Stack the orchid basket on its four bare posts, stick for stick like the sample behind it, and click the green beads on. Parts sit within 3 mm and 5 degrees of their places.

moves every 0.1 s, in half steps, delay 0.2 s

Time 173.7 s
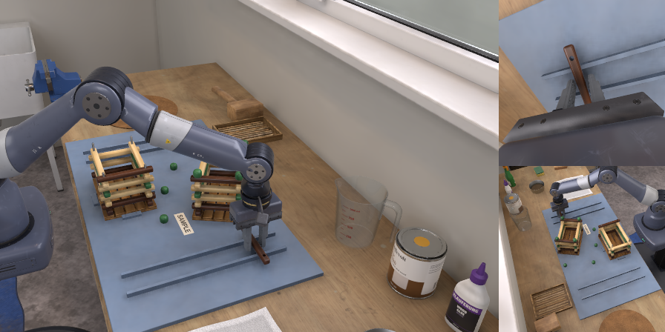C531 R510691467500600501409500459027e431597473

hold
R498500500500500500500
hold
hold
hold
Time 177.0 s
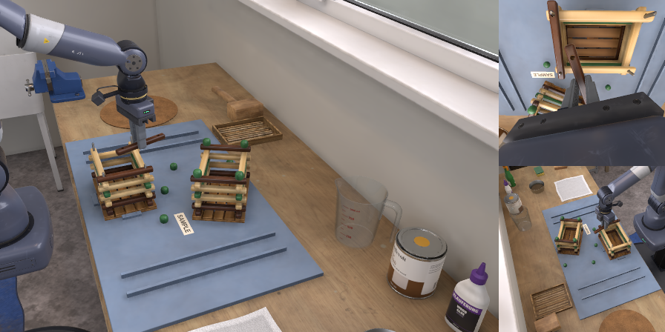C531 R432654525500600500439500579015e365555485

R437508544502524502500
R450510534500518500500
R467510521500510500500
R481508512
R491506504502502500500
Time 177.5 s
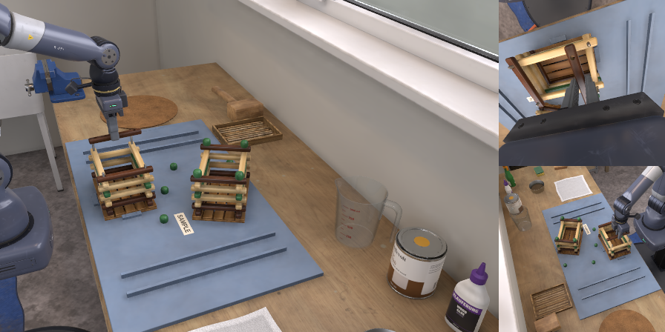C531 R414657537501600500458501591015e361554485

hold
hold
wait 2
R498500500
hold
hold
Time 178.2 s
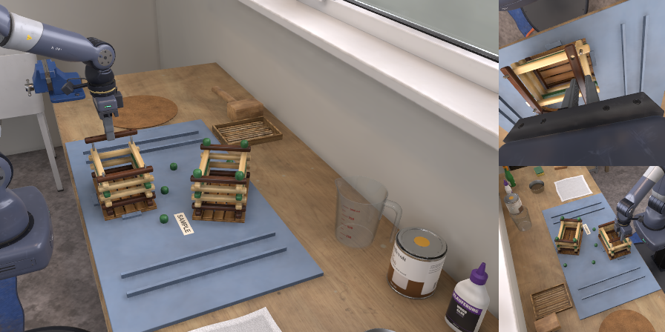C531 R413658538500600500459500591015e361554485

hold
hold
hold
R501500496
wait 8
R495502505
R493504513
R493506513
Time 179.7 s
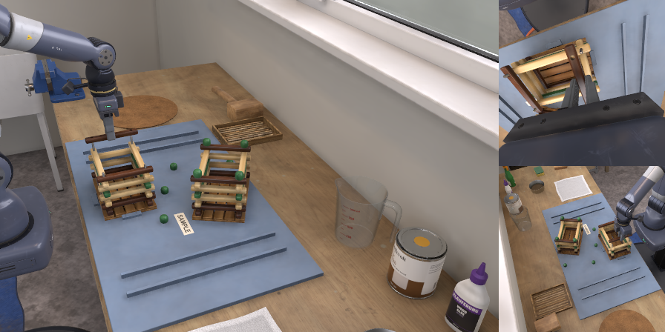C531 R413658539500600500459500591015e361554485

R494506511
R495510505
R498514500
R498516498
R498518498
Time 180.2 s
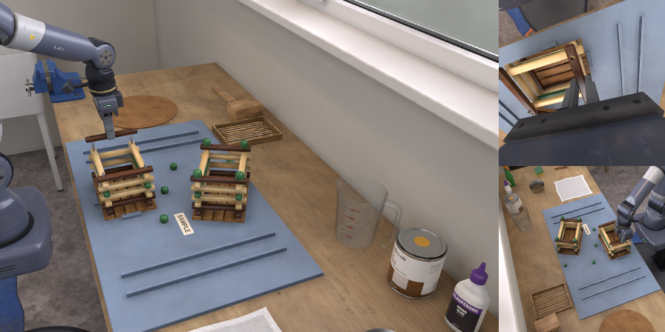C531 R412660541500600500459500591015e362555487

R498524498
R498526500
R498522500
R498516498
hold
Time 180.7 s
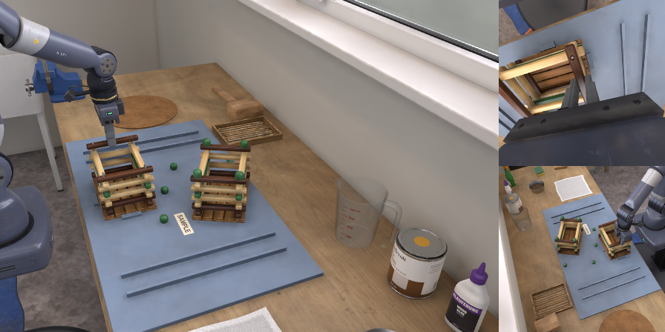C531 R412665541500600500459500591015e365555490

hold
R498504498500500500512
hold
hold
hold
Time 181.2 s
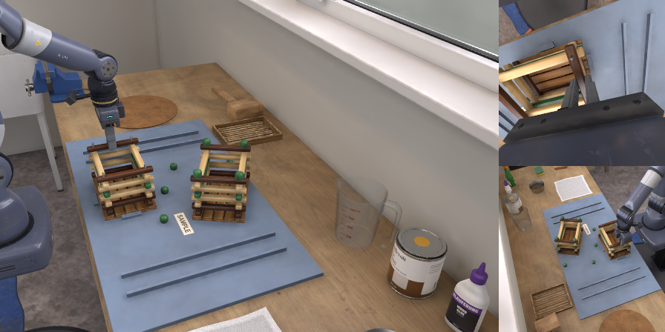C531 R412667541500600500459500591025e365555491

hold
hold
R498488500500500500510
R502476500500502500519
R523470509500506500500
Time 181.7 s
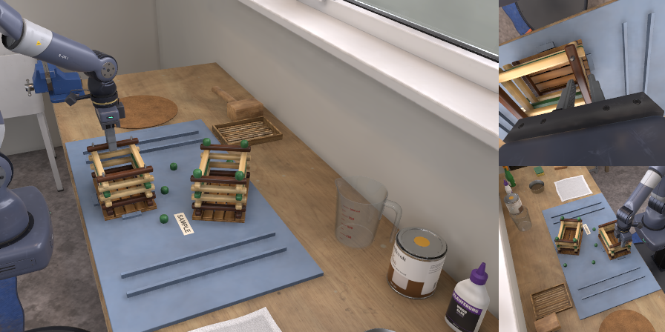C531 R412666541500600500459500591031e365555490

R547470518500508500500
R569486529500510500500
R582504536500514500500
R586518537500514500500
R585528535500514498500
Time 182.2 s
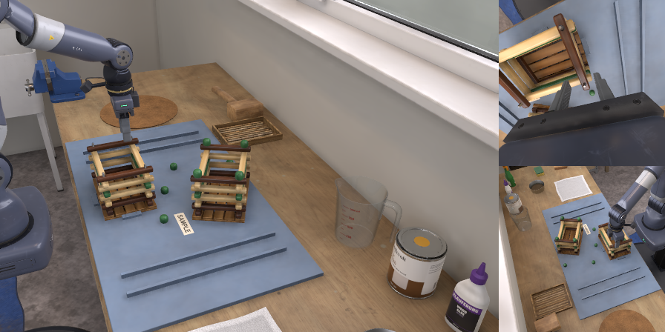C531 R427661547499600500467500594046e373558496

R579540534500514498500
R571550530500514498500
R556556525500512498500
R543558518500510498500
R525552509502508498500
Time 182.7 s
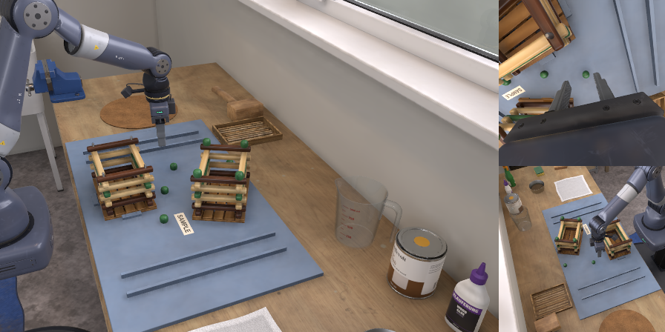C531 R448674557500600499480501598046e390568510

R511546505502506498500
R502532500
R500520500500502500500
R498508500
hold
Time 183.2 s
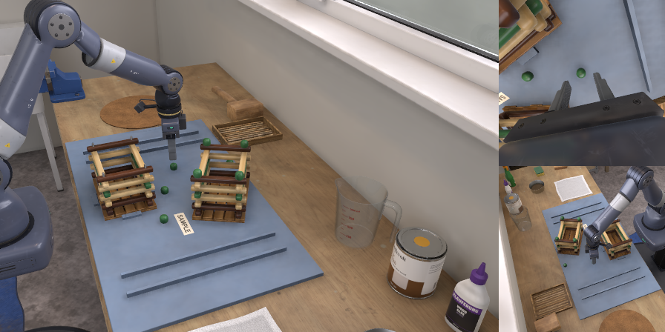C531 R451683558500600500484500599046e396573514

hold
R498500498
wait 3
R499508496
R501518496
R501532496
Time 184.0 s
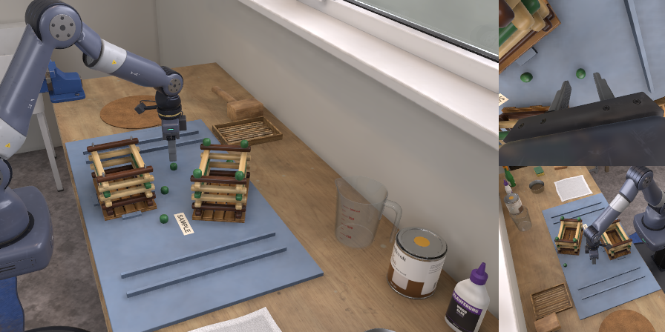C531 R451684558500600500484500599046e397573514

R501538496
R499536496
R498530498500500500487
R498520498
R498512498
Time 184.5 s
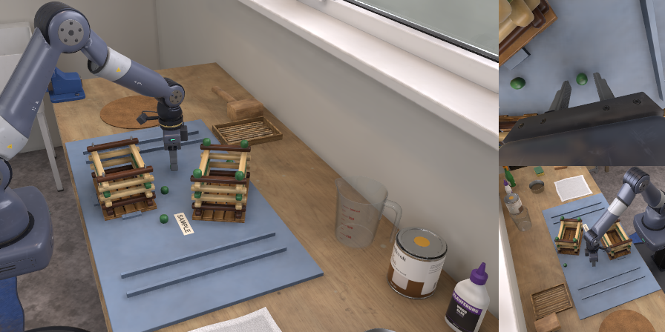C531 R452693557500600500484500599041e400577517

R498506498
hold
hold
R498498500500500500467
hold
hold
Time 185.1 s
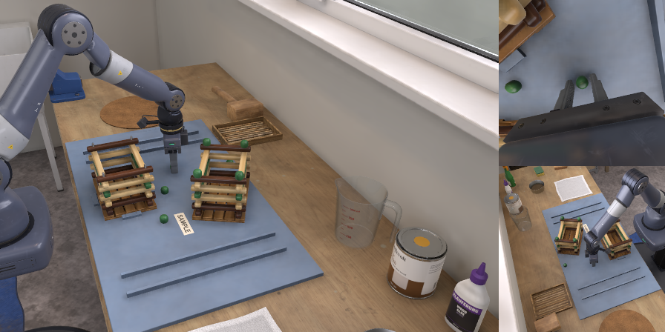C531 R452694557500600500484500599033e401577517

hold
hold
hold
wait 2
R498488498
R498472498500498500500
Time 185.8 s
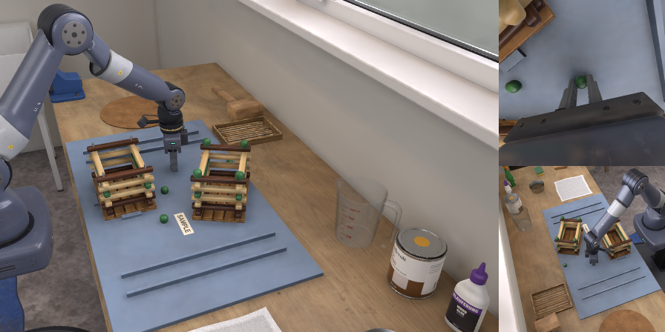C531 R452694557500600500484500599021e401577517

R497446497500494498500
R491424494500490500500
R481406492500486500500
R472402488500484500500
R459408483500484500500
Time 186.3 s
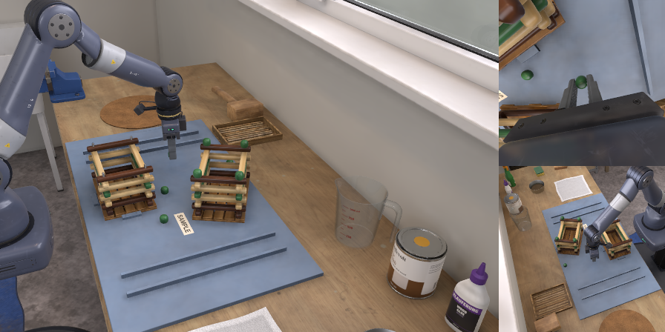C531 R450677557500600500477500597021e394570511

R447414478500484500500
R438436474500484502500
R436458474500486502500
R440478475500488500500
R449496479500492500500
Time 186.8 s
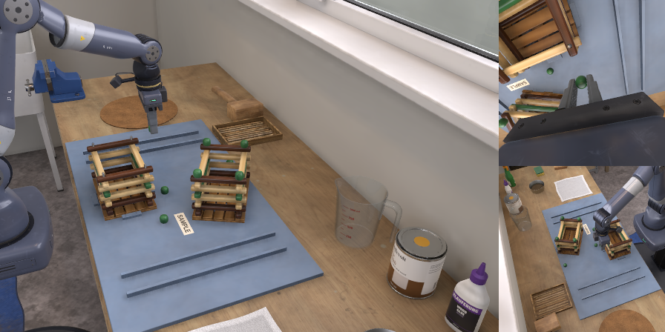C531 R436657551500600500463500593021e378560500

R465506484
R479508491500498502500
R491504496
hold
hold
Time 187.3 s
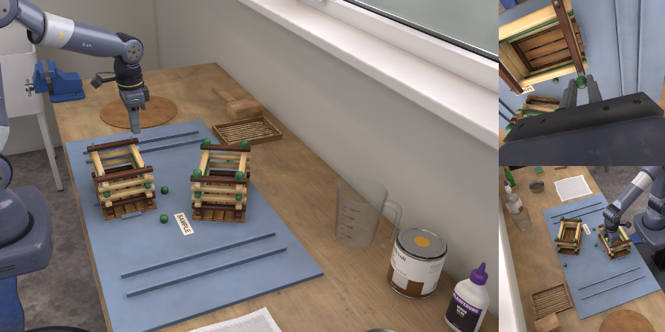C531 R428658548500600500459500591021e372557496

hold
R498502498
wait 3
R491502496
R485502493
R486504491
R489506494
R493508496
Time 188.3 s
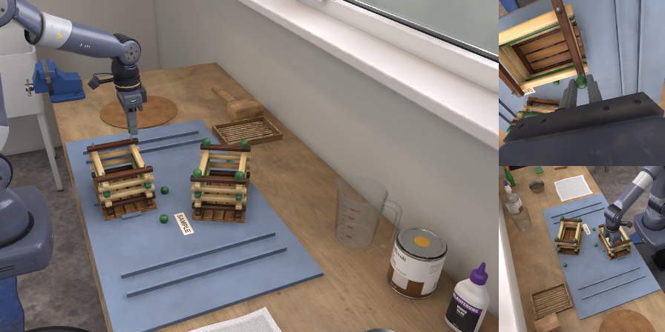C531 R426658547500600500459500591021e371557495

R497510497
R498512498
R498514498
R498518498
R498520498
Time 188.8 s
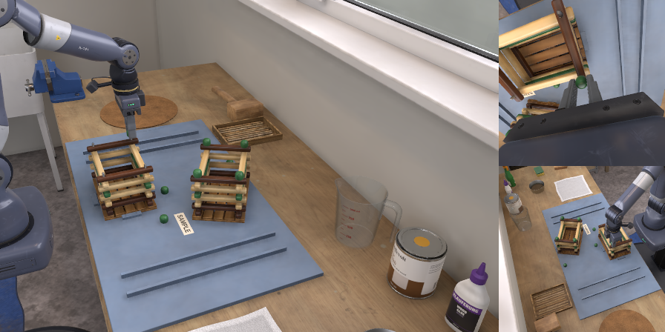C531 R425661547500600500459500591021e372557496

R498520498
R498522498
R497524497
R497520497
R497516497
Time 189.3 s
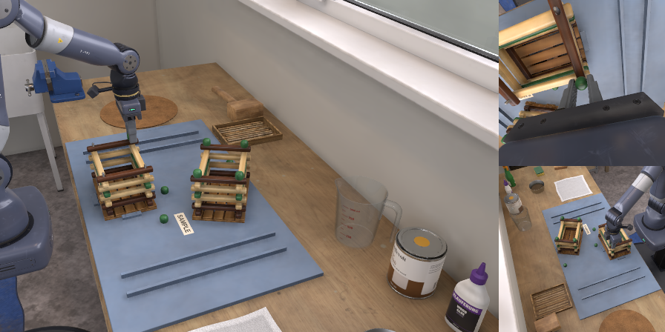C531 R425665547500600500459500591021e373558497

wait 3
R497510497
R497508497
R497506497
hold
hold
R497500497
R497494497
R498492498
hold
hold
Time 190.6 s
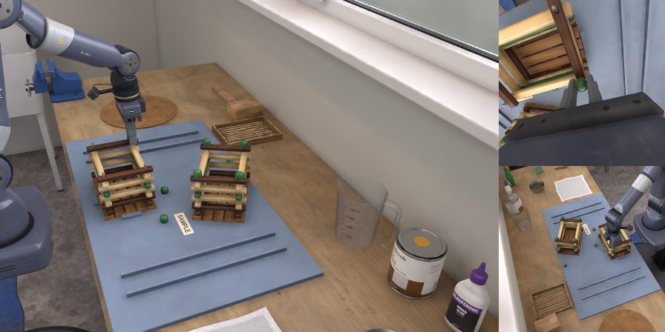C531 R425665547500600500459500591021e373558497

R498496500
hold
hold
R498502498
R498506498500500498512
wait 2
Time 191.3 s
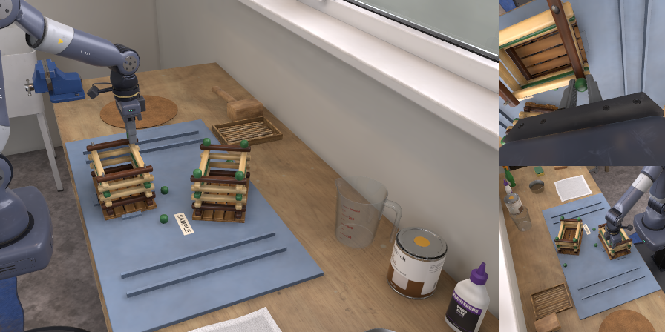C531 R425665547500600501460499591021e373558497

hold
hold
hold
R498488500500500500507
R502476500500500500513
R525466506
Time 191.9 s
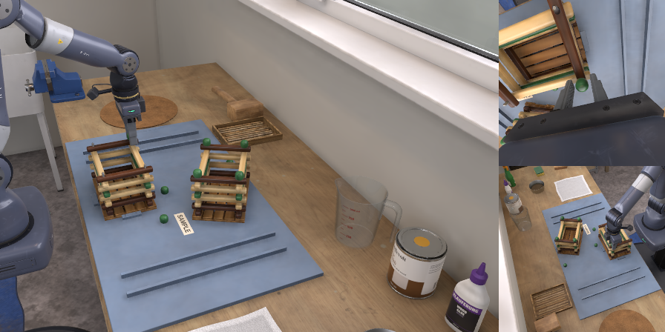C531 R425664547500600500459500591040e372558497

R553464512
R578480519
R591498524
R599508526
R597510523
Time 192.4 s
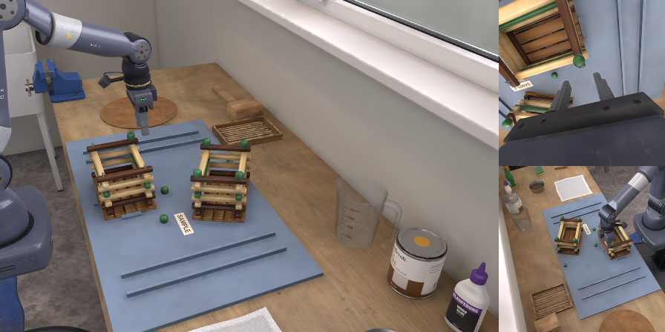C531 R441658551500600500459500591046e381561501

R595516525
R595520525
R597526525
R593530524
R589540524
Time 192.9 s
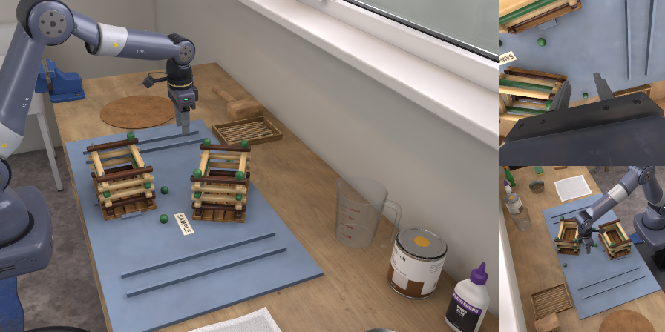C531 R468662558500600500459500591046e401574512

R586546521
R574552518
R558556515
R537554508
R520546504
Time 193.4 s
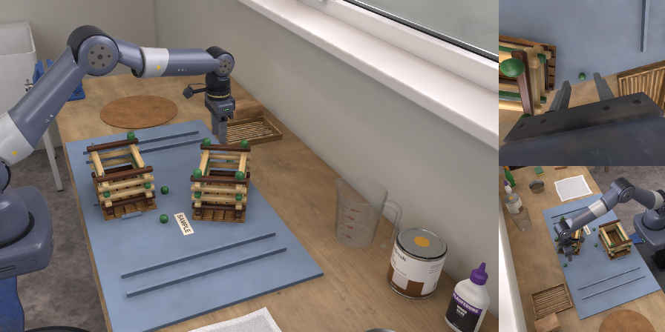C531 R490675564499600500459500591046e418595519

R506532501
R500522500
R498510498
hold
hold
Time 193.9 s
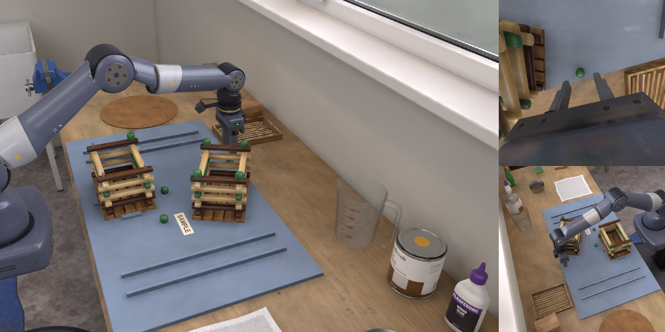C531 R493683565500600500459500591046e421601521

R497500497
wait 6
R497500497
hold
hold
R497508495
R497518493
R497532493
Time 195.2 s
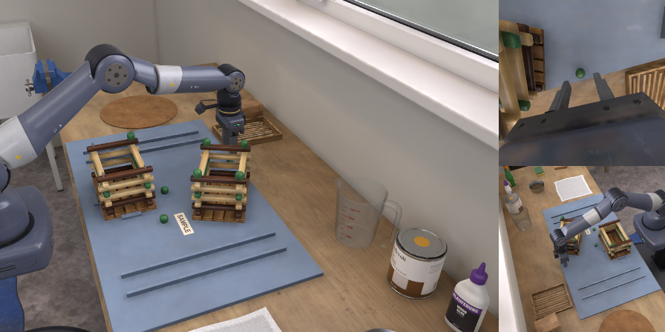C531 R493684564500600501459500591046e421601521

R499540496
R498536498
R498528498500500500487
R497520497
R497512497
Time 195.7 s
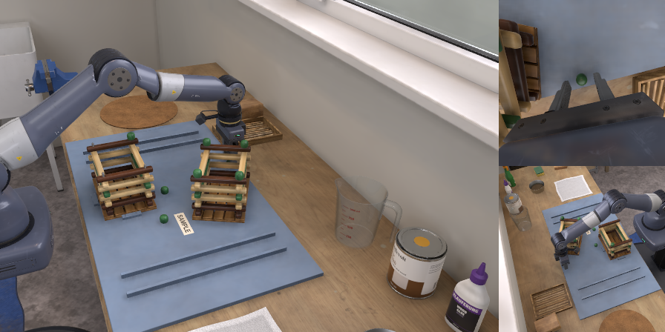C531 R493693564500600500459500591041e423604522

hold
R498502498
R498500498500500500467
hold
hold
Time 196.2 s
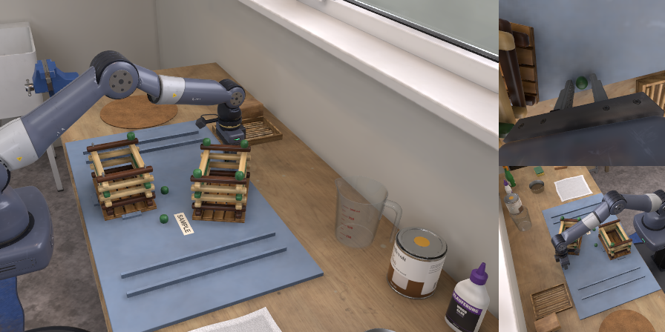C531 R493694564500600500459500591021e424605522

hold
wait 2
R497486497
R495468497
R487442495
R477422491
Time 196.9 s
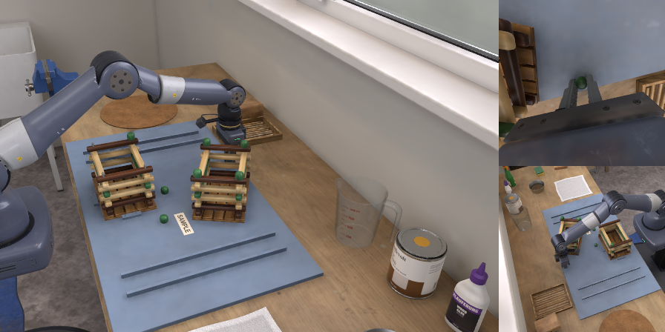C531 R493691564500600500459500591020e423603521

R458414485
R439416481
R423424477
R416434473
R410446470
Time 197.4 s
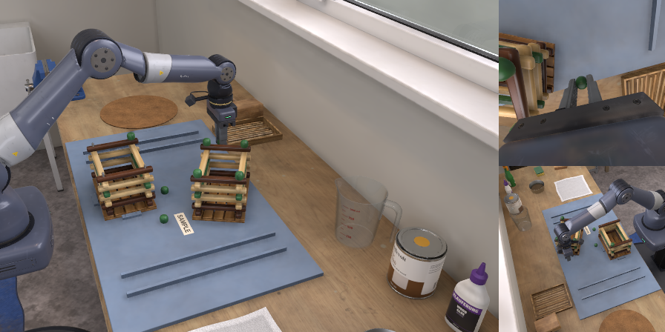C531 R481669560500600500460500591020e410584515

R406454469
R402462470
R399466468
R399474468
R399478468
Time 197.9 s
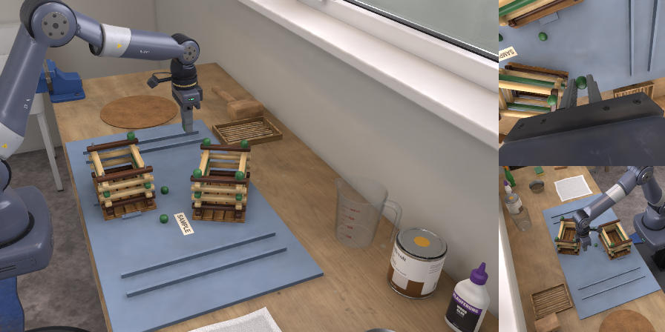C531 R455657553500600500460500591020e390565505

R395484467
R397488467
R397492467
R395496467
R404504471
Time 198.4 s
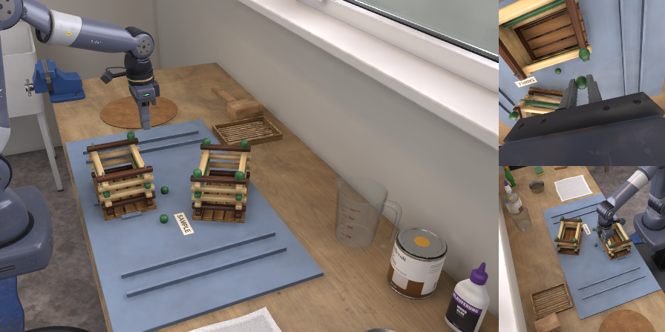C531 R430653545500600500459500591020e369556492

R410512472
R429516478
R447520482
R468520489
R481516494
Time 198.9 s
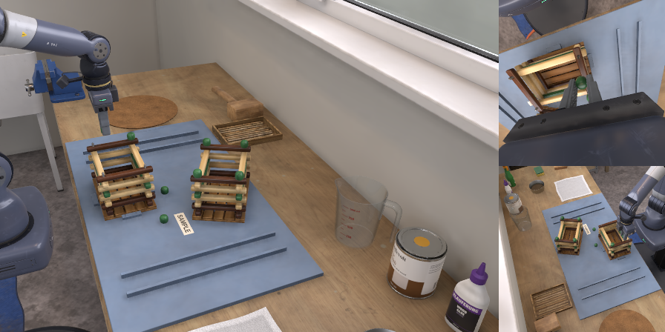C531 R406655538500600500459500591020e357554481

hold
hold
R498502498
R498502498
hold
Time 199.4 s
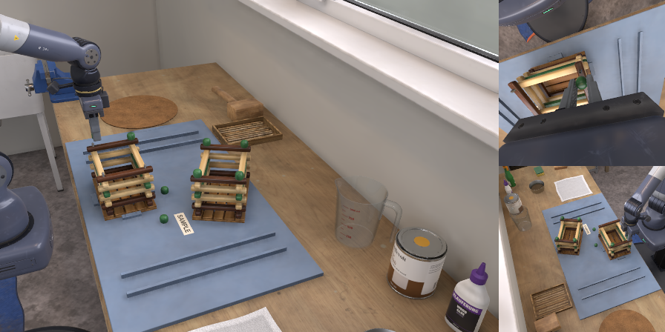C531 R404658537500600500459500591020e356554481

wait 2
R493502496
R485504493
R483504492
R487506493
R493510496
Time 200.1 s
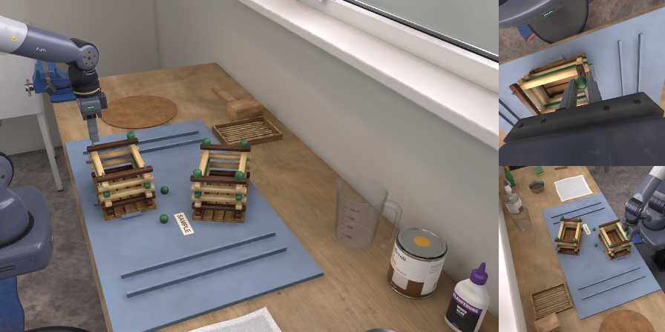C531 R402658537500600500459500591020e355554480

R496512499
R498514500
R498516498
R498518498
R498518498
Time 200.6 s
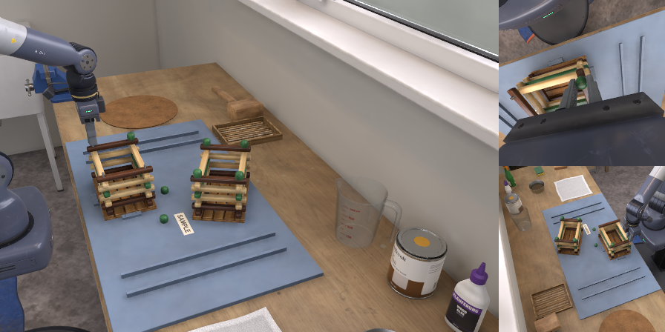C531 R401661536500600500459500591020e356554481

R498518498
R498522498
R498524498
R498522498
R497518497
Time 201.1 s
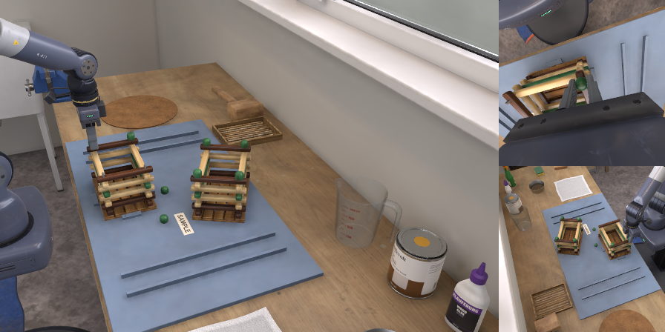C531 R401664537500600500460500591021e357554483

R497514497
hold
hold
R497508497
hold
R497506497
R497504497
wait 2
R497498497
R497494497
R497492497
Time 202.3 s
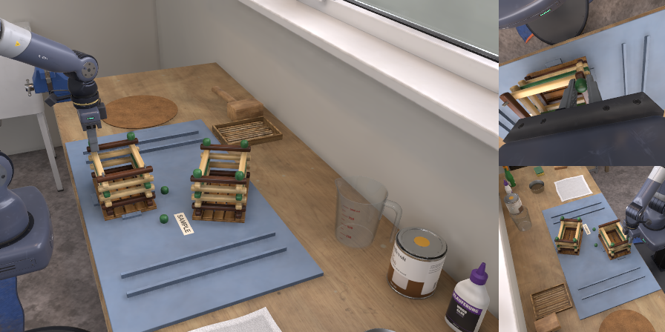C531 R401665536500600500459500591020e358554483

R498492498
hold
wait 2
R498502500
R498506500500500500513
R498506498
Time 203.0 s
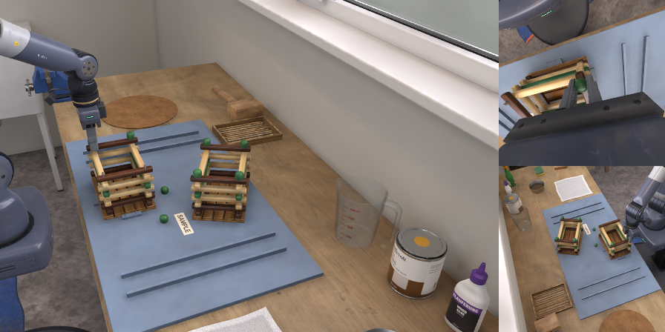C531 R401664536500600500459500591020e357554483

hold
hold
hold
hold
R496488499500500498506
R500474498500500500513
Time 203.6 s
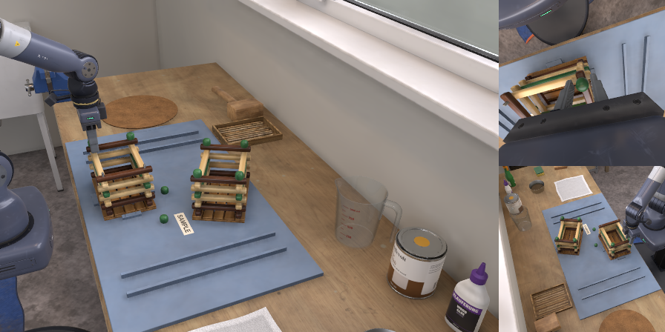C531 R401665536500600500460500591033e358554483

R515456495
R537446492500500502500
R563460485497500503500
R586482482497500503500
R596502480497500503500
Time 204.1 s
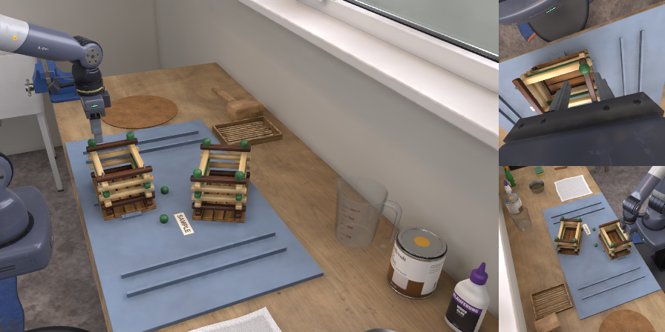C531 R412654534498600499459500591046e357554481

R593516479497500503500
R593532479
R588544480498500502500
R578556480497500503500
R569566484
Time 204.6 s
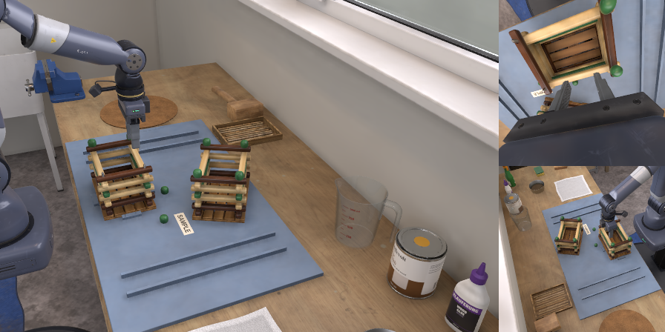C531 R437661529494600497460500591046e374557491

R554570489498500502500
R537570492
R520562494500500500500
R509550496500500500500
R502534498
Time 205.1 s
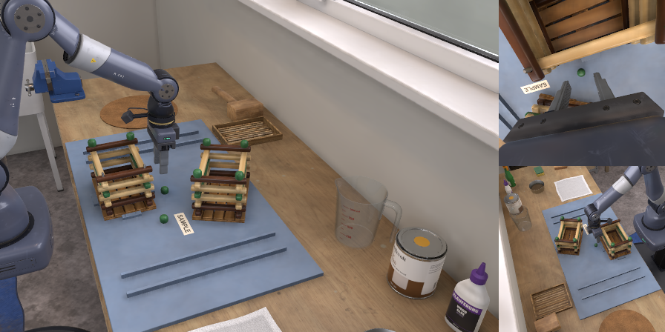C531 R448678527491600496460500591046e393565498

R500522498500500500500
R497510497
R498504500
hold
hold
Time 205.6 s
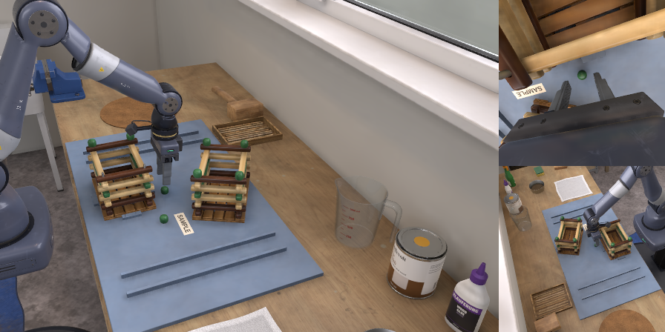C531 R449683527491600496460500591046e396567500

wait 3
R498508498
R499518496
R499532496
R498540498
R500538498
R498528498500500500487
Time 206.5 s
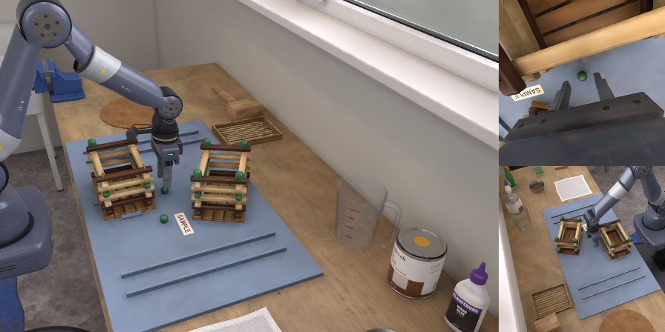C531 R449689526491600496460500591046e399569501

R498520498
R498514500
hold
hold
R498500498500500500467
